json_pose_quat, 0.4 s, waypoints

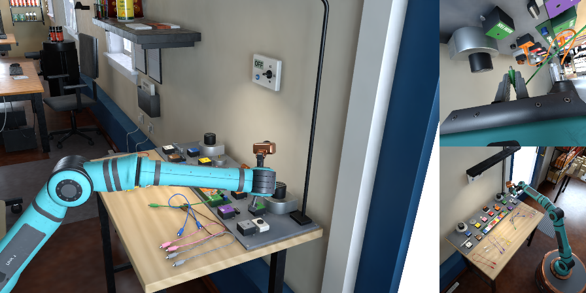R 921 -470 143, 69 55 -47, -63 78 1, 12. Camera -128 -1201 802, 70 61 -38, 66 -75 2
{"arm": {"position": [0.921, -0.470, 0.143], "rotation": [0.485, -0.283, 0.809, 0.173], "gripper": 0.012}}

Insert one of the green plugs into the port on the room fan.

{"arm": {"position": [0.935, -0.477, 0.108], "rotation": [0.488, -0.282, 0.808, 0.171], "gripper": 0.000}}
